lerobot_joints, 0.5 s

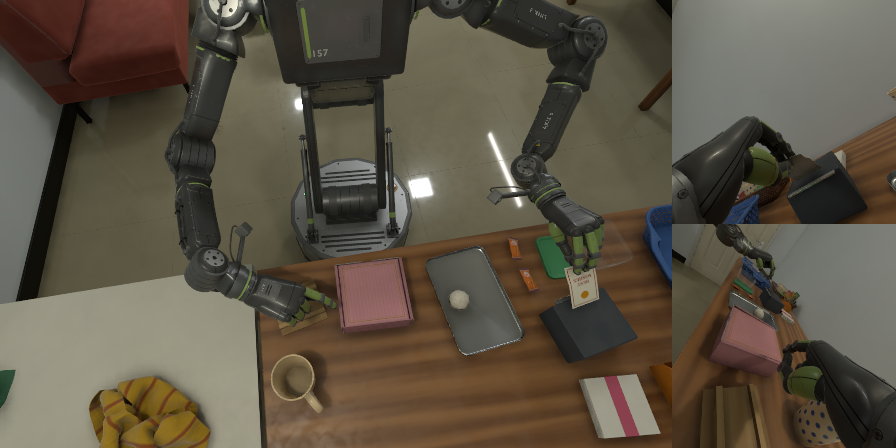R joints 45 27 -34 68 89 -65 -63, 585 -118 87, 15 31 -94, 28 90 34, 0, tips 32 78 95, 28 109 122, 5 40 64, -10 37 59, -22 37 55. L joints 21 69 -52 102 -51 -52 122, 553 433 138, 80 22 -56, -54 -15 -83, 0, tips 15 -40 124, 24 -51 125, 6 -52 124, -10 -42 58, -22 -41 52. Torso joints 421. Base. Camera 795 -14 876, -45 -3 -89, 5 100 -6
{"right_j1.pos": 45.2, "right_j2.pos": 26.6, "right_j3.pos": -33.7, "right_j4.pos": 68.1, "right_j5.pos": 88.9, "right_j6.pos": -65.1, "right_j7.pos": -63.2, "right_grip.pos": 0, "right_thumb_x.pos": 32.4, "right_thumb_y.pos": 77.6, "right_thumb_z.pos": 94.6, "right_index_x.pos": 28.5, "right_index_y.pos": 109.2, "right_index_z.pos": 121.6, "right_middle_x.pos": 5.5, "right_middle_y.pos": 40.4, "right_middle_z.pos": 63.8, "right_ring_x.pos": -10.0, "right_ring_y.pos": 37.3, "right_ring_z.pos": 59.1, "right_little_x.pos": -21.8, "right_little_y.pos": 37.1, "right_little_z.pos": 54.6, "left_j1.pos": 20.9, "left_j2.pos": 68.7, "left_j3.pos": -51.9, "left_j4.pos": 102.1, "left_j5.pos": -51.2, "left_j6.pos": -52.3, "left_j7.pos": 122.3, "left_grip.pos": 0, "left_thumb_x.pos": 15.0, "left_thumb_y.pos": -39.6, "left_thumb_z.pos": 123.9, "left_index_x.pos": 23.9, "left_index_y.pos": -51.1, "left_index_z.pos": 125.1, "left_middle_x.pos": 5.8, "left_middle_y.pos": -52.0, "left_middle_z.pos": 124.4, "left_ring_x.pos": -9.6, "left_ring_y.pos": -41.6, "left_ring_z.pos": 57.9, "left_little_x.pos": -21.7, "left_little_y.pos": -41.1, "left_little_z.pos": 52.3, "t1.pos": 420.9, "forward.pos": 0.0, "left.pos": 0.0, "turn_left.pos": 0.0}

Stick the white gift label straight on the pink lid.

{"right_j1.pos": 45.1, "right_j2.pos": 26.6, "right_j3.pos": -33.8, "right_j4.pos": 68.1, "right_j5.pos": 88.9, "right_j6.pos": -65.0, "right_j7.pos": -63.2, "right_grip.pos": 0, "right_thumb_x.pos": 32.5, "right_thumb_y.pos": 77.8, "right_thumb_z.pos": 94.7, "right_index_x.pos": 28.5, "right_index_y.pos": 109.4, "right_index_z.pos": 121.6, "right_middle_x.pos": 5.5, "right_middle_y.pos": 40.4, "right_middle_z.pos": 63.7, "right_ring_x.pos": -10.0, "right_ring_y.pos": 37.3, "right_ring_z.pos": 58.9, "right_little_x.pos": -21.6, "right_little_y.pos": 36.9, "right_little_z.pos": 55.4, "left_j1.pos": 24.4, "left_j2.pos": 62.1, "left_j3.pos": -54.0, "left_j4.pos": 111.8, "left_j5.pos": -45.9, "left_j6.pos": -60.3, "left_j7.pos": 106.4, "left_grip.pos": 0, "left_thumb_x.pos": 16.1, "left_thumb_y.pos": -44.2, "left_thumb_z.pos": 122.0, "left_index_x.pos": 22.8, "left_index_y.pos": -47.2, "left_index_z.pos": 123.6, "left_middle_x.pos": 5.8, "left_middle_y.pos": -50.0, "left_middle_z.pos": 124.4, "left_ring_x.pos": -10.6, "left_ring_y.pos": -42.6, "left_ring_z.pos": 56.9, "left_little_x.pos": -21.2, "left_little_y.pos": -40.3, "left_little_z.pos": 53.0, "t1.pos": 421.5, "forward.pos": 0.0, "left.pos": 0.1, "turn_left.pos": 0.0}
